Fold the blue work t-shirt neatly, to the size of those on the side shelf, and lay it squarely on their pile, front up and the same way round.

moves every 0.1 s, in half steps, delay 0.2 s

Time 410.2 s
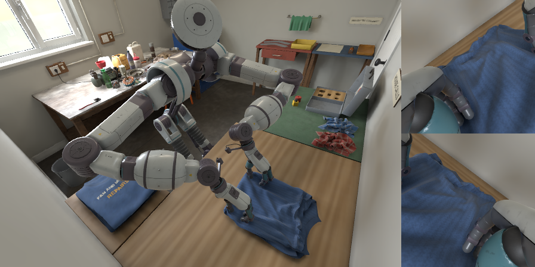C540 R525698347502600498586497449036t521530654i530587655m506587655e387622363 L555697387502600498424503565037t521471653i530413655m506414655e611624490

R501480498i500499500 L500482500t499505501
R503478497t500497500i500501500m500501500 L505478497m499499499
R506470493500502500500t500500499i500501500 L511472497502500501500t500498500e505476504
R509464490502504501500 L514464496t500496499i500499500
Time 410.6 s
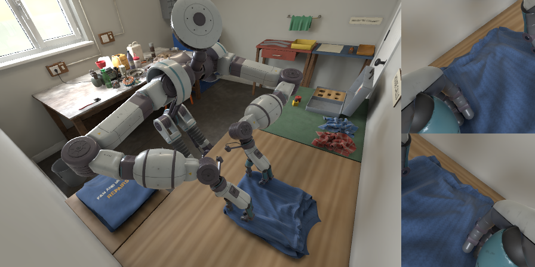C540 R525695346502600499586497449039t521527654i530586655m506586654e387620363 L554695388502600498424503565043t521476654i530413655m507413655e612623490

R512454487501504502500t500502499 L519456493501500502500m500499500
R515450483i500501500m500501500 L523452492501500502500i500498500m500498500
R519448478501504502500 L528450489501500502500i500499500e508468508
R521454477501504502500t500499500i500501500m500502500 L530454488t500501500i500499500e505468505
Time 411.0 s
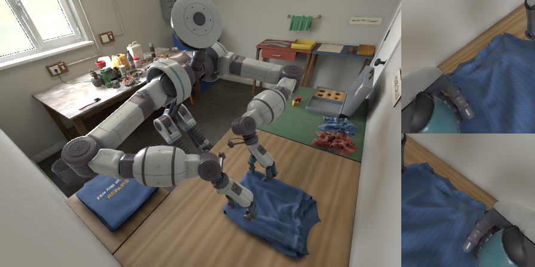C540 R527687344501600499585498447039t521528653i530588655m506587654e388620363 L558687386501600499424501565040t521473653i530412655m506412654e613619491

R526460474501504502500i500501500 L535462485502500501500i500499500e506474508
R531464469t500498500i500502500m500502500 L541466480m500499500e507476510
R536472467499502502500i500501500 L545474479i500499500
R539476463500502500500t500498500i500501500 L548476478t500501500i500498500m500498500
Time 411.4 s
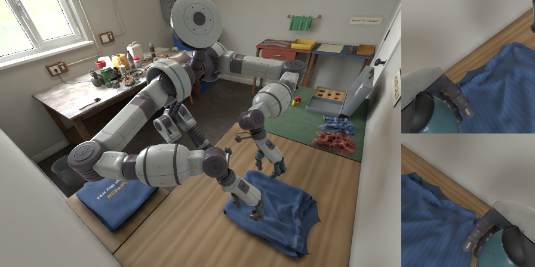C540 R531678339500600500583500445041t521527653i530589655m506589654e393625361 L564677384500600500424500565042t521473653i530411655m506411654e614613493

R540480461500504500500i500501500m500501500 L551480475i500499500m500499500
R541484458498504499500t500498500i500502500m500501500e551530487 L553484473t500502500i500499500m500499500e504490507
R545486457i500501500 L554488471i500499500m500499500e503490505
R545488457498502499500i500501500m500501500 L556490472e503492505
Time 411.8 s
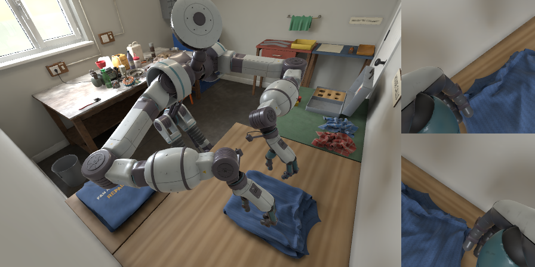C540 R539673331500600501582501443045t521525653i530590655m506591654e402633358 L574673379500600501424499565044t521474653i530409655m506409654e615610494

R542490462 L551490475i500499500m500499500e501496502
R534494466498502499500 L543494481e501498502
R526496474 L532494484e500498500
R518498482498502499500 L522496489
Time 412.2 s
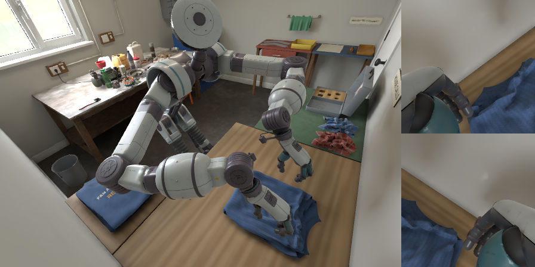C540 R548671323500600501582501442047t521524653i530592655m506592654e414639356 L585671373500600501424499565046t521475653i530408655m506408654e616608495

R509498490 L510498494
L502500499
hold
hold
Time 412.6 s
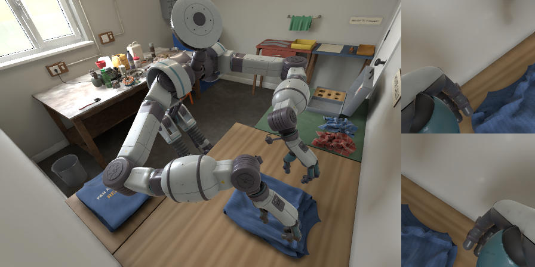C540 R551670319500600500581500441047t521524653i530592655m506592654e419641355 L589670371500600501424499565047t521475653i530408655m506408654e616608495

R508502500500502500500t500499500i500501500m500501500 L506504493500502500500t500501500i500499500m500499500
R518506497502504501500t500498500i500502500m500502500 L512508487t500502500
R531512494501506502500 L519512478501504502500i500498500m500498500
R538516490501508504500 L525516472501506504500t501502500
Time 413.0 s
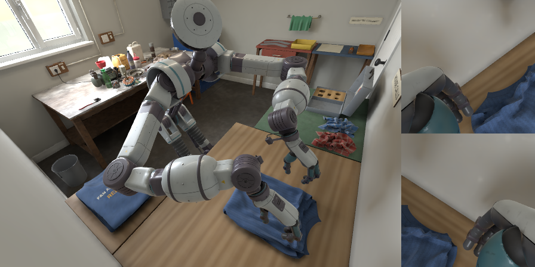C540 R552670319500600500581500441048t521524653i530592655m506592654e420641355 L589670370500600500425500566048t521476653i530408655m506408654e616608495

R546520490503510505500t500498500i500502500m500502500 L533520464501508504500t501502500i500498500m500498500e493510488
R551526489503512505500 L536524460501510504500e490512483
R553530490501512504500t501497500i500502500m500503500 L536526460501510504500t500503500i500498500m500498500e490514485
R548534491501512504500m500501500 L533532464501510504500t500502500
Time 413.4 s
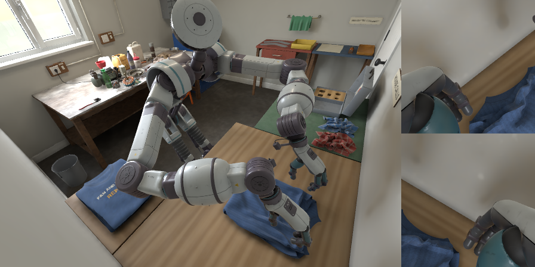C540 R560674317497600503577504436052t521522653i530594655m506594654e430646354 L595674364497600502428497569052t522478653i530406655m506405654e614610492

R540538490501510502500t500498500i500502500m500502500 L528536466501508502500t500503500i500498500m500498500
R534542491501510502500 L525544472501506502500
R527548491 L517548476
R523550492498504499500 L516550482500502500500
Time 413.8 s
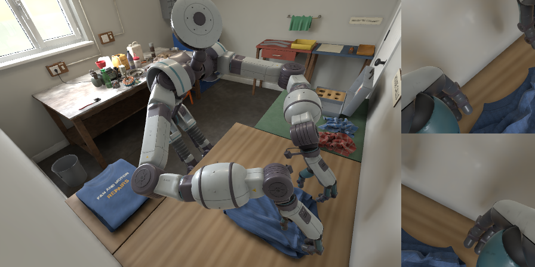C540 R570681315495600505571507430057t521520653i530596655m506597654e442650355 L601681357494600505433493574057t521481653i530404655m505403655e611614488

R516548494499504498500 L510548486501502498500e488520484
R512542495 L507540490501502498500
R507532498 L504532493
R505524497 L503526497
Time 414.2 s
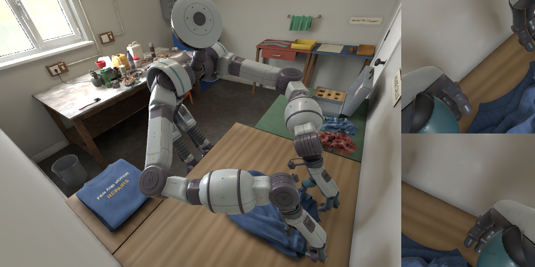C540 R574691314495600505569507428057t521519653i530597655m506597654e448654356 L604691353494600506434492575058t521481653i530403655m505403655e608620484

R502522499 L502522499
R500526500500502500500 L502522499
R500524500 L500522500
R502520501 L498520499
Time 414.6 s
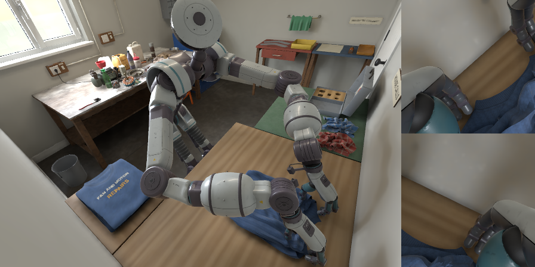C540 R575696313495600505569507427057t521519653i530597655m506597654e448657358 L604696352494600506434492575058t521481653i530403655m505403655e607623483

R502512501t500499500
hold
hold
R501506498t501499501 L500508500
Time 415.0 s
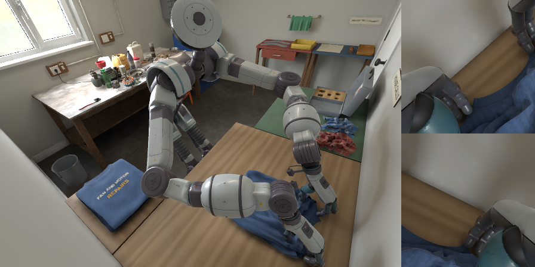C540 R575699313495600505568507427058t521519653i530597655m506597654e448658358 L604698352494600506434492575058t521482653i530403655m505403655e607625483

Lt500499501i500499500
Rt501501501i500499500m500499500 Lt500498501i500501500m500502500
R498506501t501503500i500498500 L498508501502500501500t500496500i500502500m500501500
R497506503t501513498i500491499m500496499 L497508503t501487498i500509499m500504499
R495506505502500501500t502525495i499484497m500492498 L495508505502500501500t502476495i500516497m500508498
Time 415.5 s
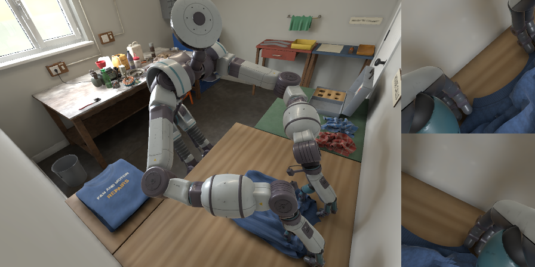C540 R575699313495600505568507427057t521520654i530597655m506597654e449658358 L604698352494600506434492575057t521481654i530403655m506404654e607625483

R496506505t503532492i499480496m500489498 L495508505t503468493i499521496m501511498
R497504503t502526493i500484496m500489498 L497508503502500501500t503472493i499516496m501511498
R497504503501500502500t502517496i500488498m500490499 L499506504t502481495i500512498m500510499
R495502503t501508499i500492499m500492500 L497504503501500502500i500509498m500508499
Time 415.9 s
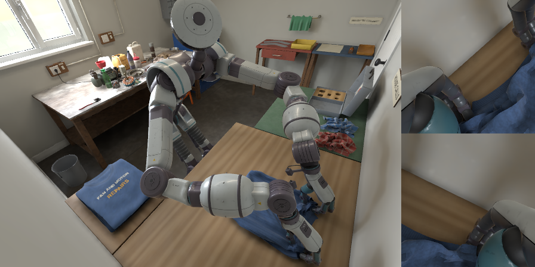C540 R574700315495600506568508427017t523546648i529578651m506587652e448658358 L603699353494600507434490575019t523457649i529421652m506413653e607625483

R497502503t501507499i500492499m500494500e497492495 L496504505501500502500t501489497i500510498m500507499
R495502503501500502500t500506499m500494500 L496506505503500503500t500491498i500510498e501494498
R495502503503500503500t500503500i500493499 L496506505t500490497i500511497m500505499
R495502505503500503500t500502500 L495506505505500504500t500489497i500512497m500506499
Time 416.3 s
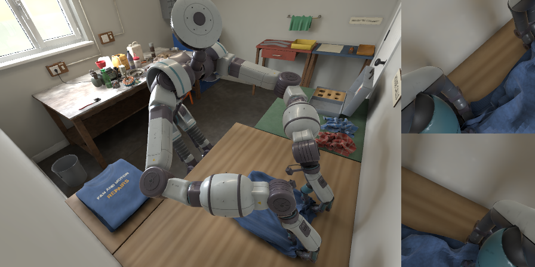C540 R573700315494600507568509427005t523552648i530575652m506579652e447658358 L602699354492599508435489575008t524451648i529424652m506421652e607625484

R495504505503500503500t500504499i500492498m501496499 L494508507505500504500t501487496i500513497m500507499
R495504505505500504500t500508498i500490497m501495499 L496508507505500504500t501484494i500515495m500507498
R495504503505500504500t501511497i500489497m500495499 L496508507507500504500t501482493i500516495m500508498
R497502503t502517494i499485495m500493498 L494508507t501481493i499517495m500508498
